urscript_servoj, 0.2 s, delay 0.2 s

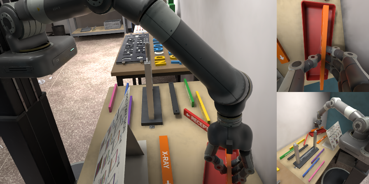R joints 19 73 1 58 -13 51 -23, 753 -233 89, 9 -1 -100, 98 -17 9, 6, tips 0 -16 175, 30 13 177, 0 13 177, -30 14 177. Torso joints 893. Base. Camera 610 -715 623, -19 86 -48, 98 17 -9
servoj([0.3355, 1.2779, 0.0121, 1.0092, -0.2270, 0.8864, -0.4008])
rq_move(245)
set_thumb([0.000, -0.016, 0.175])
set_index([0.030, 0.013, 0.177])
set_middle([0.000, 0.013, 0.177])
set_ring([-0.030, 0.014, 0.177])
set_torso([0.893])
set_base([0.000, 0.000, 0.0000])

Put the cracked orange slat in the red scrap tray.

servoj([0.3336, 1.2829, 0.0133, 1.0151, -0.2221, 0.8596, -0.3897])
rq_move(255)
set_thumb([0.000, 0.008, 0.163])
set_index([0.030, -0.001, 0.171])
set_middle([0.000, -0.001, 0.171])
set_ring([-0.030, 0.001, 0.172])
